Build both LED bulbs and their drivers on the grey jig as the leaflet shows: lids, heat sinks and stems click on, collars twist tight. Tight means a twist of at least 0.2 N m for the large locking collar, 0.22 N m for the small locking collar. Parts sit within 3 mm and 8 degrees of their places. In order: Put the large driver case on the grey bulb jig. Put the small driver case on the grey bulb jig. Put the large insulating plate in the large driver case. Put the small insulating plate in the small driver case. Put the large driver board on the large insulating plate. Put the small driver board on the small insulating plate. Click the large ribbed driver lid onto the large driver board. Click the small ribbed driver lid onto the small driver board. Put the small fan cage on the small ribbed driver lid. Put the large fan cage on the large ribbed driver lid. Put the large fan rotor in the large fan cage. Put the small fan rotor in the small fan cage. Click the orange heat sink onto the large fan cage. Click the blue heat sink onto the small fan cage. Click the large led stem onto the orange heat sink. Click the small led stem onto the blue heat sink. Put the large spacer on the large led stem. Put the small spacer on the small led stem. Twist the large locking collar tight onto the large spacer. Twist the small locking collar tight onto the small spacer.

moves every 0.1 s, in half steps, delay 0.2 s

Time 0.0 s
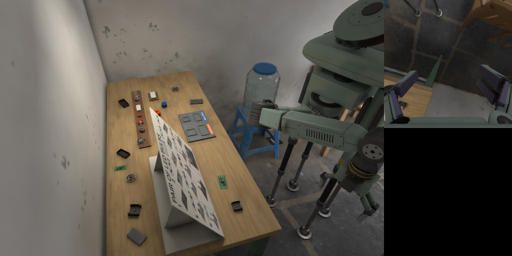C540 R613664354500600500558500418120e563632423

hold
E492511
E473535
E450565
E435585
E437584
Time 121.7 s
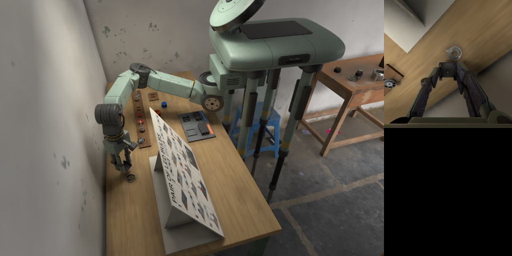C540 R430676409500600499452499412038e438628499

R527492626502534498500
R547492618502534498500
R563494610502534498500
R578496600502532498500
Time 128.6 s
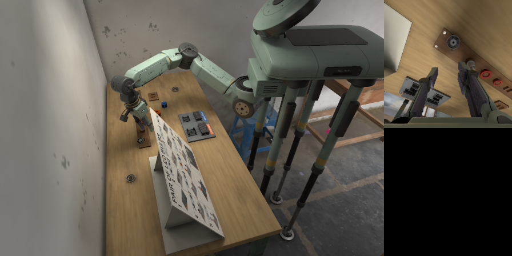C540 R444672456522596515427506568045e492616517

R474514468508520502500
R492518488
R500514500
R500508502
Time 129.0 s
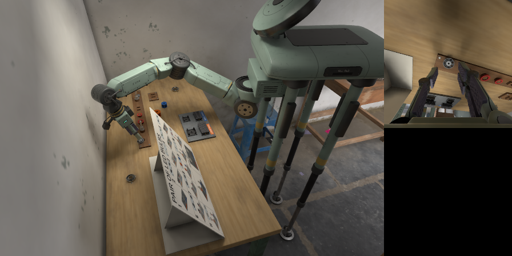C540 R434674447526595519443500582045e483619499

R500504500
hold
hold
hold
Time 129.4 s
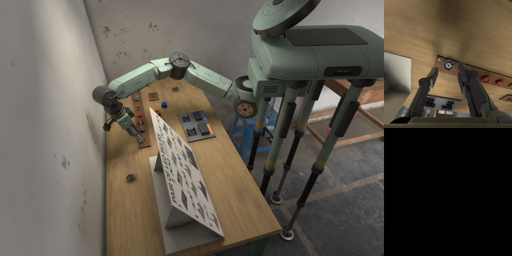C540 R434675447526595518443500582045e483620499

hold
R502514502500500502500
R504530506500500504500
R506534508500500504500
R508530506
R506520504
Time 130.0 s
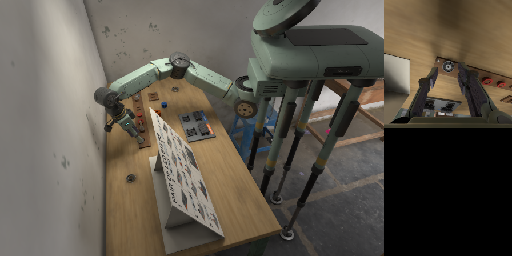C540 R435678448524595519443499582044e483620501

R502514502
hold
R502504500
R502502500500500500481
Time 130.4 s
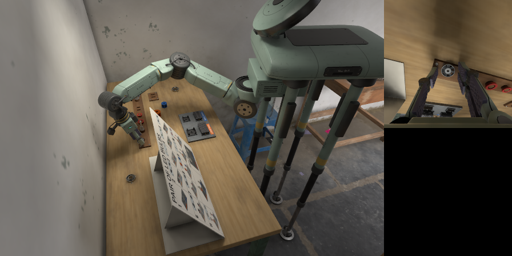C540 R436683449523595518443498582045e483622503

hold
hold
hold
hold
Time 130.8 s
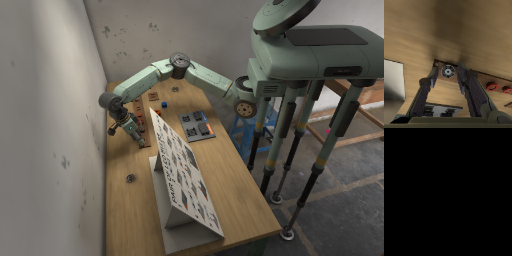C540 R436684449523595518443498582043e483622504

hold
hold
R500500500500500500495
hold
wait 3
